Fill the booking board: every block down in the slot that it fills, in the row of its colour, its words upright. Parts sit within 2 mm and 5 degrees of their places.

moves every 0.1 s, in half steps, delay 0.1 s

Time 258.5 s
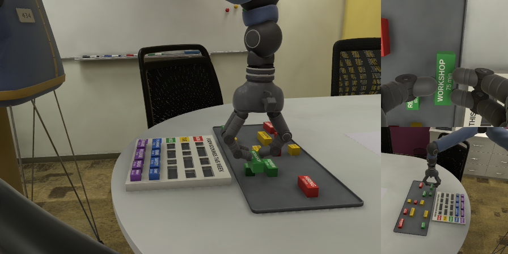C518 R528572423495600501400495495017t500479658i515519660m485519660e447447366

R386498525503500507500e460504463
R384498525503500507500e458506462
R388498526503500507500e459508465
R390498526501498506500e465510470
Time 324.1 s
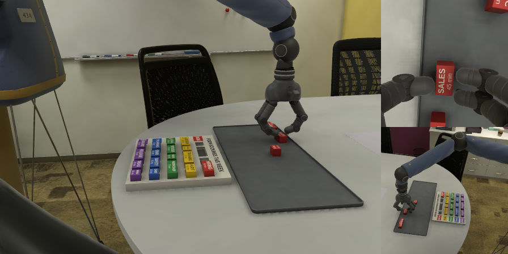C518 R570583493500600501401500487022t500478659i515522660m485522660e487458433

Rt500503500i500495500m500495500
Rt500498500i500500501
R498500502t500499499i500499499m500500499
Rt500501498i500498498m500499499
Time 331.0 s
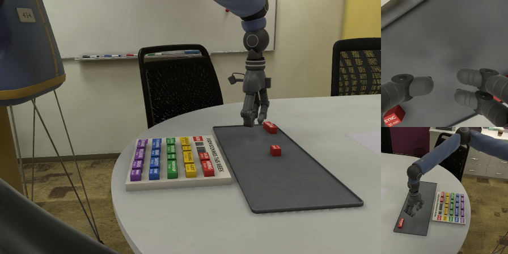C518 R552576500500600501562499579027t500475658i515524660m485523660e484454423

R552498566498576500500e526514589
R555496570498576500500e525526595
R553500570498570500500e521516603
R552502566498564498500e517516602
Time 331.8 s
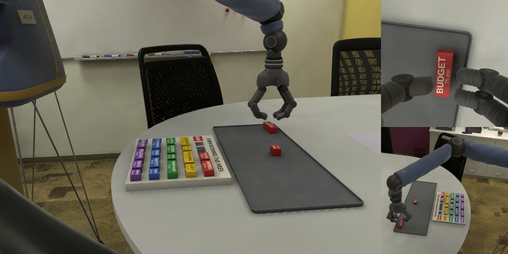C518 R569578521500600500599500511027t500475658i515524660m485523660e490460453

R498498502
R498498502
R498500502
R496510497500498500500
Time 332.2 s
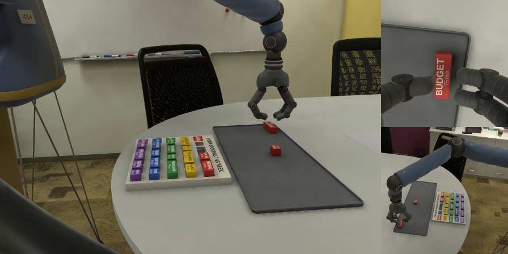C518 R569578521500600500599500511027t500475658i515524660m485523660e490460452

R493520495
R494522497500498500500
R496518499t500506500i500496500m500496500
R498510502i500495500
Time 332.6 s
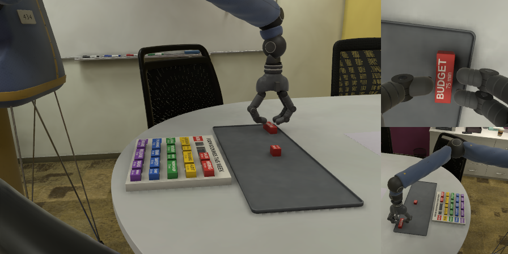C518 R569583520500600500599500512025t500476658i515523660m485523660e490463452

R498504502t500506500i500495500m500496500
R498500502i500495500m500496500
Rt500498500i500499500m500500501
Rt500500499i500498499m500499500
Rt500501498i500498498m500499499
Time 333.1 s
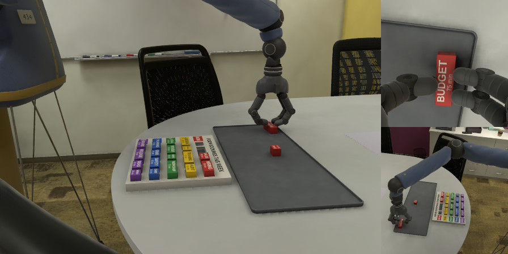C518 R569583520500600500599500512018t500479659i515519661m485520660e490463452

hold
hold
R498486502
R494470499500496500500
R484448489500478498500i500498500m500498500
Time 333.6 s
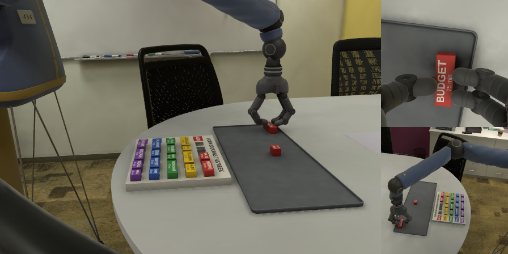C518 R569583520500600500599500512018t500480658i515519659m485519659e490463452

R469440477500456498500e492442462
R456450462500436498500t500502500e487440443
R443472454500426498500i500497499m500498499e482454426
R438492449500422498500e480468424
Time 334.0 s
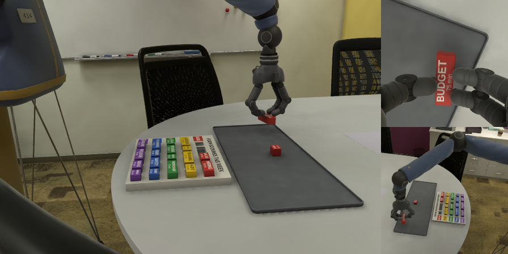C518 R563573515501600500592499539017t500479658i515519660m485519660e488452442

R442494450500422498500t500503499m500498499e479466432
R443498454502424498500e478472436
R444496456502422498500e477470441
R448496457502422500500e478470450
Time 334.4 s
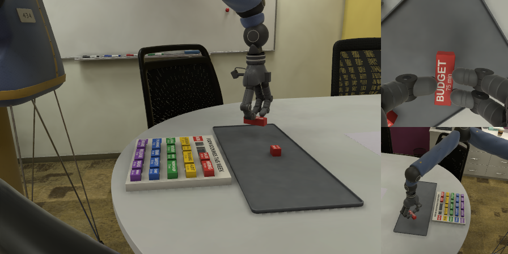C518 R551572505503600502556496583017t500479659i515518660m485519660e483444426

R448496457502422500500e478472452
R450498459504422501500e477474454
R450498459504424501500e477474458
R450496457502422500500e476476460
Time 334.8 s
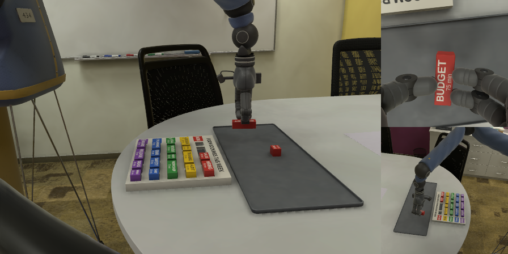C518 R539573494501600506495494600017t500479659i515518660m485519660e476435413

R448496457502422500500e478502450
R450496457502424500500e478508448
R448498457504424503500e478512450
R448496457502422502500e479510456
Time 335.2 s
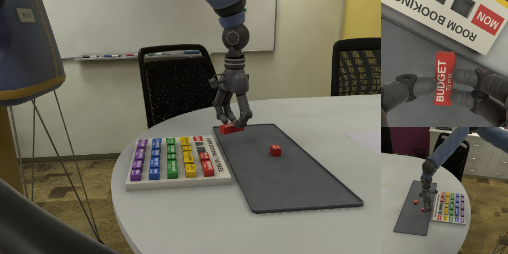C518 R529572486498600507449493586017t500479659i515518660m485519660e472434404

R446498457502422502500
R443496454502422502500e478508460
R439496451501422504500e477510458
R440500449501428504500e476506460
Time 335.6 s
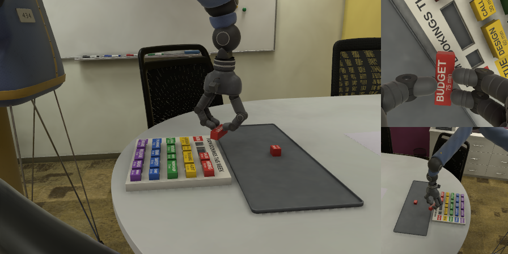C518 R518572477493600506411491544017t500479659i515518660m485519660e467434395

R443500454500434502500e477516458
R457506468500450502500e487522471
R475512482500468502500e497516491
R491508494e502508500
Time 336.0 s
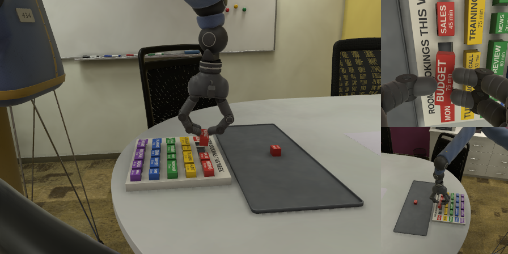C518 R506574467489599503401489497017t500479659i515518660m485519660e462436386

R498500500498496502500
R498496502
Ri500498500m500497499
hold
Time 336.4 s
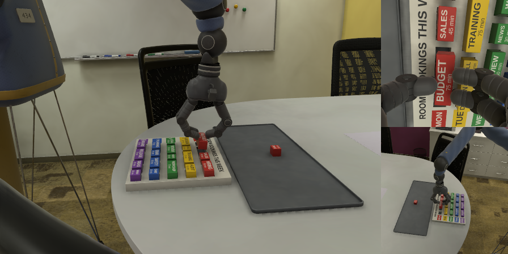C518 R505574466488599502401488493017t500479659i515518660m485519660e462436386

hold
R500508502501502496500
R500516500503502494500
R500518500
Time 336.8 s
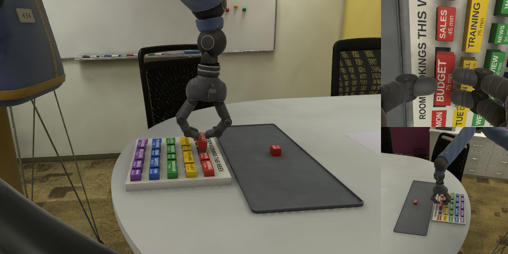C518 R505576466489599502401489494017t500479659i515518661m485519660e462438385

R500512502
R500508502
R498506502
R500504500
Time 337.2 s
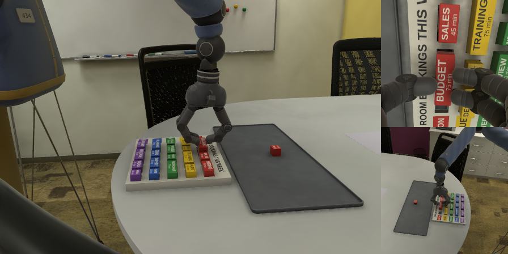C518 R506579466490599503401490494017t500479659i515518661m485519660e462440385

R500502500
R498502500497500493500
R496504501496500487500
R493504503496500485500
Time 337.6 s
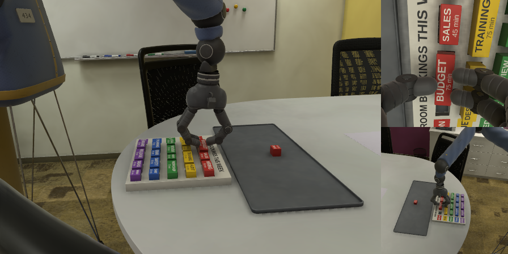C518 R506580466491600502401492494017t500479659i515518661m485519660e462440385

R493504505496500485500
hold
hold
hold
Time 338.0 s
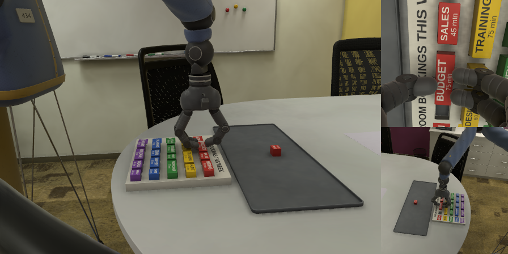C518 R505581466501600500400501494017t500480659i515518661m485519660e461441384

hold
R498498502t500502499i500499500m500499499
R498500502t500501500i500499500m500499500
Rt500498500i500502500m500502500
R498496502t500497500i500503500m500503500
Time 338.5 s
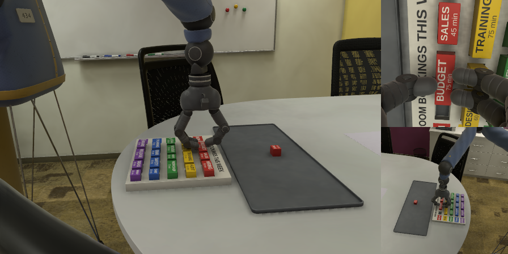C518 R505581466501600500400500494017t500479659i515518661m485519660e461441384

R500488502500504500500
R502476500500512500500t500501500i500501500m500499500
R516470501500532500500t500497500i500504500m500503500e496490497
R530470501500554500500e503496507
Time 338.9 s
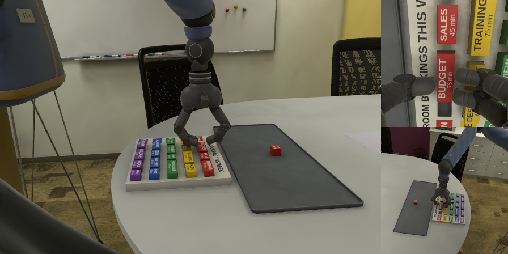C518 R507578466501600500400500504022t500477659i515522661m485521660e461439383

R544480503500570500500t500497500i500503499e509508510
R546490502500576500500e512518512
R549496500500578500500
R547498500500578500500
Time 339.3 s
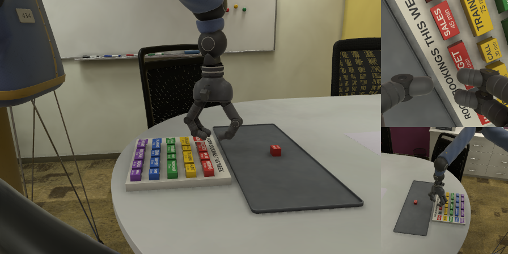C518 R517576466500600500416500555027t500475659i515524660m485524660e463441385

R544498501500578500500
R540498503498576500500e514524513
R540496503498578500500e515520517
R540496503498578500500e514522514
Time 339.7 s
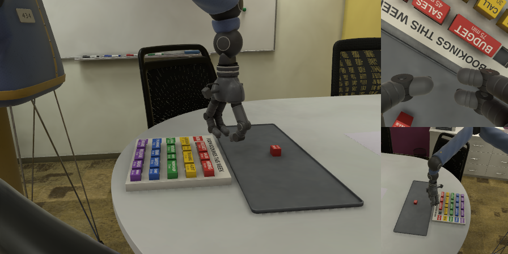C518 R526576465500600500459500591028t500475659i515525660m485524660e466446388

R540498501500578498500e512526512
R540498501500578498500
R540496501500576500500
R540498501500578500500
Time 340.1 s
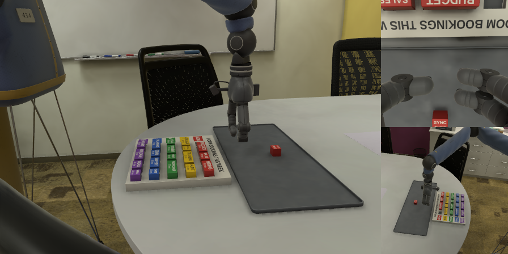C518 R534576465500600500508500600028t500475659i515525660m485524660e467449390

R542496503500578498500e513526516
R538498502498578500500e516506525
R542496501498578500500e519490534
R544496501500576498500e517504529
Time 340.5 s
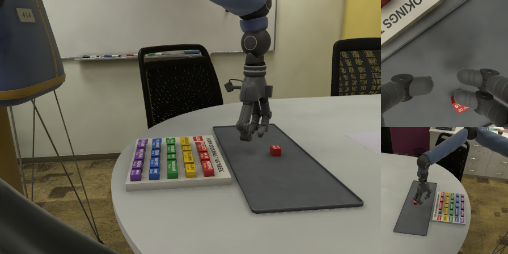C518 R543576465499600500561501580028t500475659i515525660m485524660e470453394

R547496500500578498500e516520525
R547498500500578500500e517514529
R546502502498572500500e520504538
R544502503498566498500e519512534
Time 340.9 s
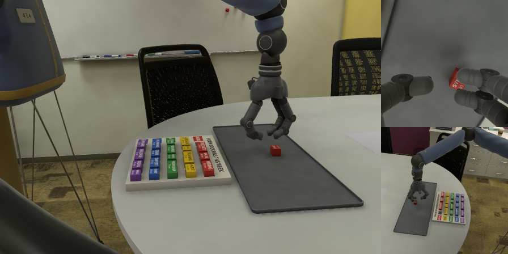C518 R553576465499600500594501535028t500475659i515525660m485524660e474454399

R530506501498550498500e513524520
R516508501500532498500e507522509
R504508501500514498500
hold
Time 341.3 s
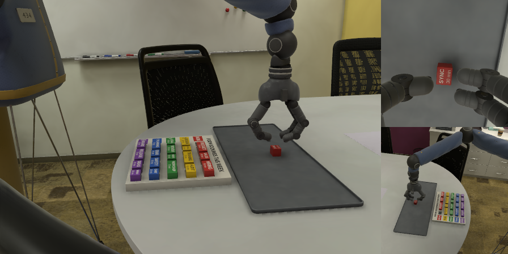C518 R559578465500600500600500503028t500475659i515525660m485524660e476456404

hold
R498496502500500500500
hold
R498500500
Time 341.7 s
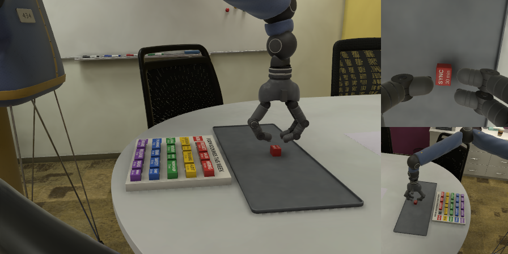C518 R559578465500600500600500503028t500475659i515525660m485524660e476456404

R496510499
R494522497
R496524497
R498520500t500506500i500496500m500496500
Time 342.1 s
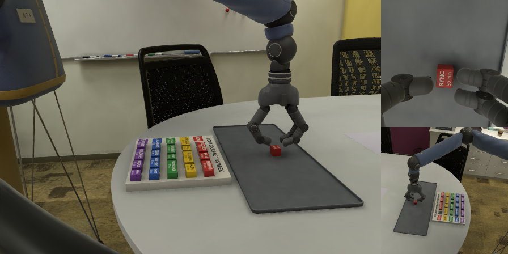C518 R559581464500600500600500503028t500475659i515525660m485524660e476458404

R498510502i500495500m500495500
R498504502t500506500m500495500
Ri500495500m500495500
Rt500498500i500499500m500499500
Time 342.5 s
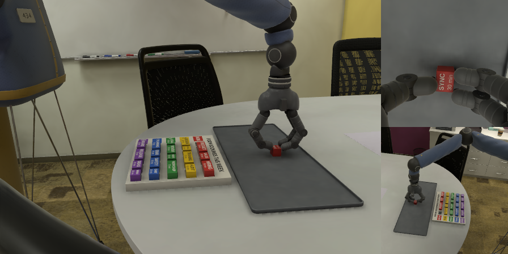C518 R559584464500600500600500503018t500480659i515520660m485520661e476460404

Rt500500498i500499499m500498499
R498500502t500501498i500499499
Rt500503498i500498499m500497499
Rt500503499m500498499
R498496502
R498484502
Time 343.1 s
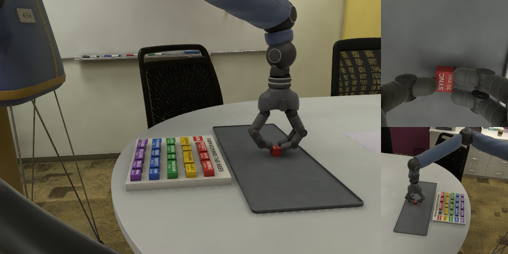C518 R559584464500600500600500503018t500479658i515520660m485519660e476460404

R498470502500496500500
R489452506498476498500m500497499
R476446510498452498500e493454495
R461454514498434498500e489450490
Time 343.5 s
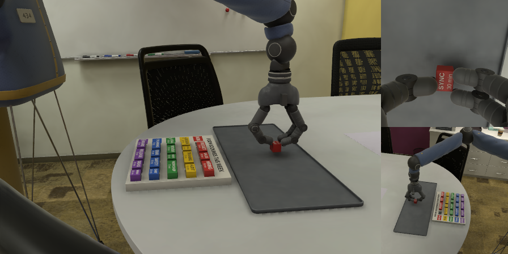C518 R557578464501600500599499515017t500480658i515519659m485519660e475453402

R451470516498424498500
R448486518498422498500
R449492516500420498500e485478479
R451496516500422498500e487476484
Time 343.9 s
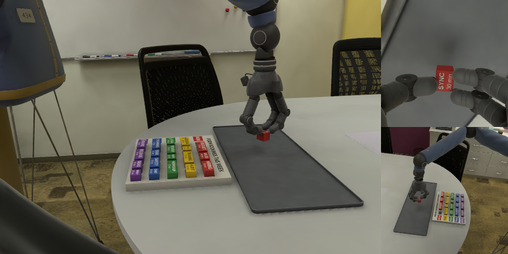C518 R548572468503600500577498564017t500480658i515519659m485519660e472446398

R451496516501420496500e487478484
R453496516502420498500e487482484
R455496515502422498500e487484484
R455496515502422498500e488484486
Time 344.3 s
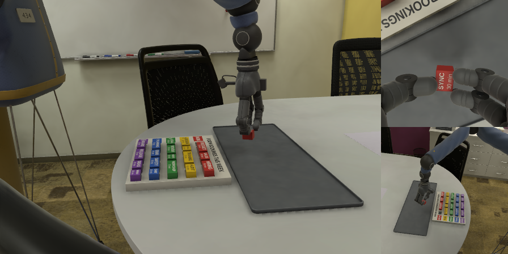C518 R539572470505600502536496593017t500480658i515519659m485519660e469441395

R455498515502420498500e488484486
R455496515504420499500e489482490
R455498515504420501500e491484492
R455496517504420501500e493484495
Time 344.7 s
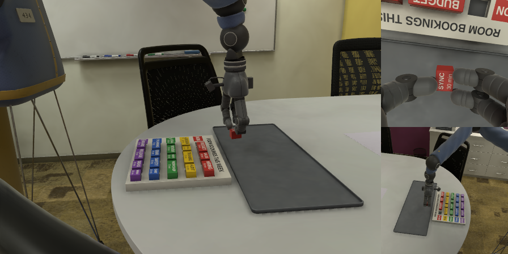C518 R529572474503600507472494596017t500480658i515519659m485519660e466436392

R455496515504420501500e496482501
R453496516504420501500e494506487
R451498516504422501500e498518489
R451498516504422501500
